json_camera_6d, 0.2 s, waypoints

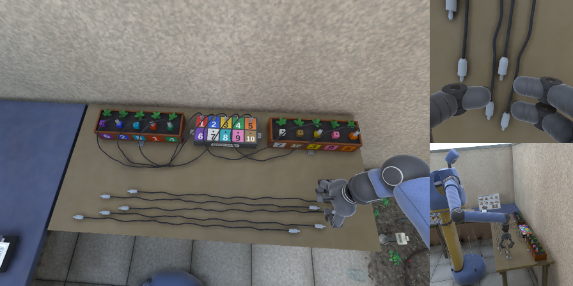R 392 221 829, 1 42 91, -3 -91 42, 23, tips 0 -23 158, 15 22 160, -15 22 160. Base. Camera 927, -1 -41 -91
{"arm": {"position": [0.392, 0.221, 0.829], "rotation": [-0.999, 0.035, 0.000, -0.032, -0.909, 0.416], "gripper": 0.023, "thumb": [0.000, -0.023, 0.158], "index": [0.015, 0.022, 0.160], "middle": [-0.015, 0.022, 0.160]}, "base": [0.000, 0.000, 0.000]}

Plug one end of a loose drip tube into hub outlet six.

{"arm": {"position": [0.389, 0.223, 0.833], "rotation": [-0.999, 0.035, 0.000, -0.032, -0.909, 0.416], "gripper": 0.022, "thumb": [0.000, -0.023, 0.158], "index": [0.015, 0.022, 0.160], "middle": [-0.015, 0.023, 0.160]}, "base": [0.000, 0.000, 0.000]}
